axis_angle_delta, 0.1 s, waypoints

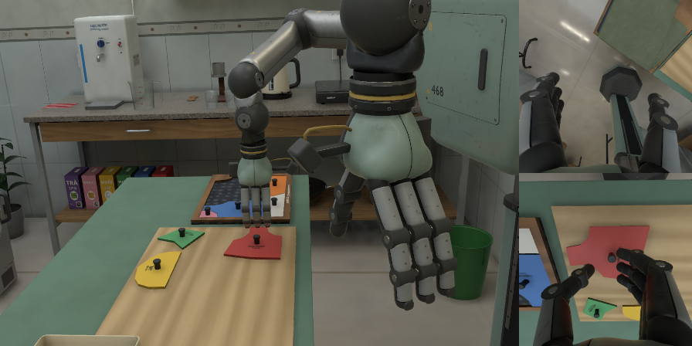R 385 -364 75, 0 1 -100, 27 96 1, 32, tips 0 -26 145, 23 24 147, 0 24 147, -23 24 147. L 422 296 315, 0 0 -100, 14 -99 0, 126, tips 0 76 145, 23 -74 147, 0 -74 147, -23 -74 147. Base. Camera 650 735 570, -23 -92 -33, -97 26 -4

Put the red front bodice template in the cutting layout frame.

right position: 0.0 1.6 -1.6; rotation: 0.01 0.04 1.00 5.8; gripper: 3.2; thumb: 0.0 0.0 0.0; index: 0.0 0.0 0.0; middle: 0.0 -0.1 0.0; ring: 0.0 0.0 0.0
left position: 0.0 0.0 0.0; rotation: -1.00 -0.06 0.03 0.1
base: 0.0 0.0 0.0
